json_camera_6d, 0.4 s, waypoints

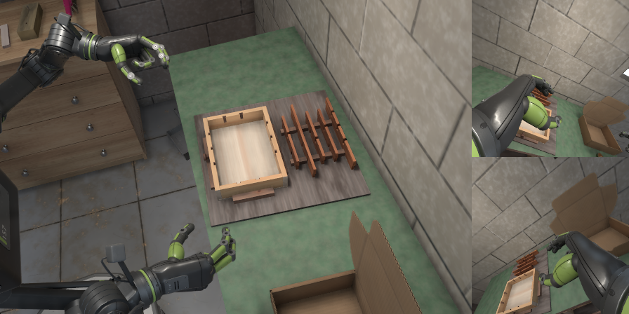R -53 143 824, 28 -52 81, 96 16 -23, 56, tips 15 11 124, 24 80 125, 6 83 125, -10 40 66, -22 39 60. L -193 -195 1000, 65 74 -15, -75 62 -23, 54, tips 15 -12 124, 24 -80 125, 6 -83 125, -10 -40 66, -21 -39 60. Base. Camera 1021, -10 -62 -78
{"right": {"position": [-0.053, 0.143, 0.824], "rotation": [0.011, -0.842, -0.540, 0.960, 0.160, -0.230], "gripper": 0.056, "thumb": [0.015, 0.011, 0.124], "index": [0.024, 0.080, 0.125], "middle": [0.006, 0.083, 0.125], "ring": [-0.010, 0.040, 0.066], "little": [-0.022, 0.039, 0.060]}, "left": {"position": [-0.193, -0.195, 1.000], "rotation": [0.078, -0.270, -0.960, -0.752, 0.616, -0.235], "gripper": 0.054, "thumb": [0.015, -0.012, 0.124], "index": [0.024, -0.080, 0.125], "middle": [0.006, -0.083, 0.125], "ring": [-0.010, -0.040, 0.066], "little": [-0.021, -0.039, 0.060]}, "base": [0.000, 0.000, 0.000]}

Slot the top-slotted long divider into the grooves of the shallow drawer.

{"right": {"position": [-0.027, 0.128, 0.907], "rotation": [-0.278, -0.902, -0.330, 0.955, -0.223, -0.195], "gripper": 0.029, "thumb": [0.015, 0.027, 0.124], "index": [0.024, 0.067, 0.125], "middle": [0.006, 0.071, 0.125], "ring": [-0.010, 0.040, 0.066], "little": [-0.021, 0.039, 0.060]}, "left": {"position": [-0.142, -0.137, 1.080], "rotation": [-0.032, -0.037, -0.999, -0.841, 0.541, 0.007], "gripper": 0.029, "thumb": [0.015, -0.026, 0.124], "index": [0.024, -0.067, 0.125], "middle": [0.006, -0.071, 0.125], "ring": [-0.010, -0.040, 0.066], "little": [-0.021, -0.039, 0.060]}, "base": [0.000, 0.000, 0.000]}
